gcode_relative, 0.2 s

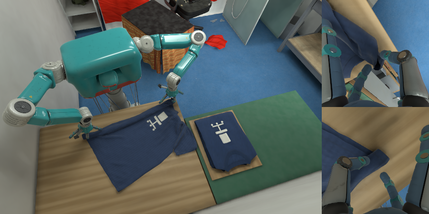R 299 -268 59, -1 -30 -95, -100 0 1, 31, tips 0 -23 123, 90 0 114, 0 22 122, -92 0 112. L 296 338 58, -1 -1 -100, -100 1 1, 26, tips 0 20 123, 88 0 115, 0 -19 122, -90 0 114. Base. Camera 890 -30 1132, -45 22 -86, 43 90 0

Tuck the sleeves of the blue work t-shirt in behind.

T1 G91 G1 X-0.9 Y0.1 Z-2.1 A0.8 B-0.1 C0.0 S50.3
T1 M100 (thumb) 0.0 0.0 0.4
T1 M100 (index) 3.9 0.0 -2.7
T1 M100 (middle) 0.0 -2.0 -0.1
T1 M100 (ring) -1.2 0.0 -0.9
T2 G91 G1 X-0.7 Y0.0 Z-2.0 A0.0 B0.0 C0.0 S43.1
T2 M100 (thumb) 0.0 -0.9 0.3
T2 M100 (index) 0.8 0.0 -0.9
T2 M100 (middle) 0.0 0.4 -0.1
T2 M100 (ring) -1.4 0.0 -1.7
